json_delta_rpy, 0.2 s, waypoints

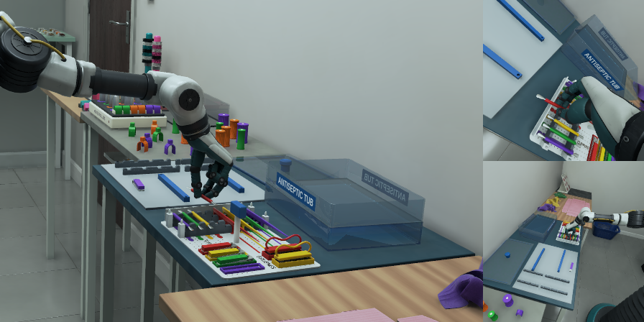R 393 -635 60, -16 9 -98, 92 -34 -18, 3, tips 15 38 125, 24 55 126, 6 56 125, -10 42 58, -21 41 53. Base. Camera -818 -1726 542, 75 61 -24, 64 -76 6

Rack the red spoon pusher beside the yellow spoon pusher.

{"arm": {"position": {"x": -17.8, "y": -35.1, "z": -8.4}, "rotation": {"roll": -0.9, "pitch": 0.0, "yaw": -2.0}, "grip": 0.00, "thumb": {"thumb_x": 1.0, "thumb_y": 8.6, "thumb_z": -2.5}, "index": {"index_x": -1.1, "index_y": -4.9, "index_z": -1.7}, "middle": {"middle_x": -0.3, "middle_y": -3.9, "middle_z": -1.7}, "ring": {"ring_x": -0.1, "ring_y": -0.5, "ring_z": 0.4}, "little": {"little_x": 0.3, "little_y": 0.0, "little_z": 0.0}}, "base": {"forward": -0.2, "left": 0.1, "turn_left": 0.0}}
